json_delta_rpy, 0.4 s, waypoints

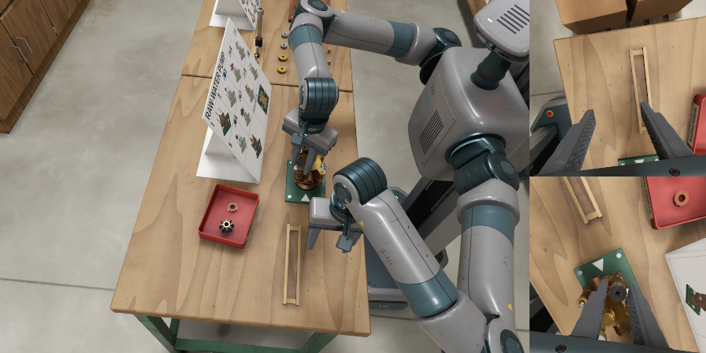R 497 149 131, 0 0 -100, 80 -59 0, 30. L 451 396 171, 0 0 -100, 100 -6 0, 67. Base. Camera 633 735 944, -4 -56 -83, -100 -2 6

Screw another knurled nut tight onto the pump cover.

{"right": {"position": {"x": -1.1, "y": -0.3, "z": -1.8}, "rotation": {"roll": -0.1, "pitch": 0.0, "yaw": -11.9}, "grip": 0.31}, "left": {"position": {"x": 0.2, "y": 0.4, "z": -0.3}}, "base": {"forward": -0.1, "left": 0.1, "turn_left": 0.0}}
